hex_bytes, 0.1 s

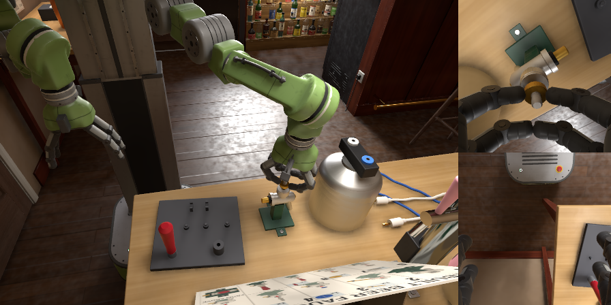R -331 447 490, 0 100 0, 98 0 20, 126, tips 18 -74 147, 18 74 147, -18 74 147, -18 -74 147. L 142 512 467, 0 99 16, -90 -7 43, 18, tips 18 17 130, 18 -16 131, -18 -9 128, -18 6 128. Base. Camera 644, 0 67 74, 100 0 0

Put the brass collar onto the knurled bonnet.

8008008008008008000008008008008008008008008008008008008008087D37FB8647CDAADFA9800800800800800800800800800800800800800800800
